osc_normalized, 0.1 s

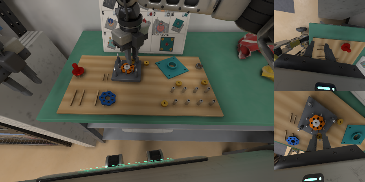R 456 -26 97, -1 0 -100, 57 -82 0, 19. L 339 277 125, 0 0 -100, 97 -25 0, 34. Base. Head -6 56. Camera 111 -7 391, 56 -6 -83, -11 -99 0

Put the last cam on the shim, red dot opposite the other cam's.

[0.031, 0.035, -0.045, 0.006, 0.000, 0.035, 1.00, 0.000, 0.000, 0.000, 0.000, 0.000, 0.000, 0.38, 0.000, 0.000, 0.000, 0.000, 0.000]
